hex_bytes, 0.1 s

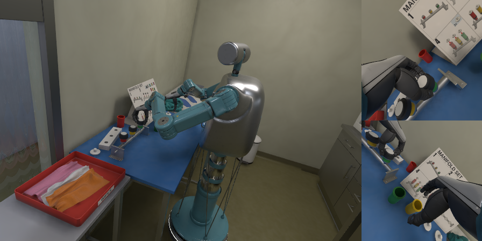R 9 556 1396, -5 100 1, -99 -5 15, 75, tips 15 2 124, 21 92 125, 4 92 125. L -155 605 1215, -2 100 1, 90 2 -44, 43, tips 16 -15 125, 21 -73 125, 4 -72 125. Base. Camera 724, 7 41 91, 98 -17 0

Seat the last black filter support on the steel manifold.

80080080080080080038B8008008008008008008008008007FF801810800800800B62800800800800800800800800800800800800
